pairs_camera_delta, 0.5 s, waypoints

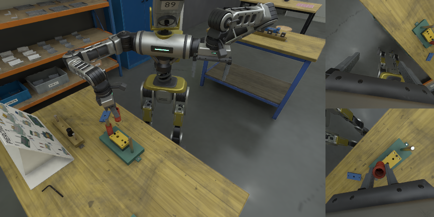R -218 18 845, 20 68 71, 32 64 -70, 30. L 184 -132 728, -1 74 67, -98 -13 13, 110. Base. Camera 776, 1 -74 -67

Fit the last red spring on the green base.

R: position x=+63 y=+40 z=-86 rotation rx=-0.3 ry=+0.0 rz=+0.0 grip=-29 | L: position x=+1 y=+0 z=+0 rotation rx=+0.1 ry=+0.0 rz=+0.0 | base forward=+0 left=+0 turn_left=+0.0
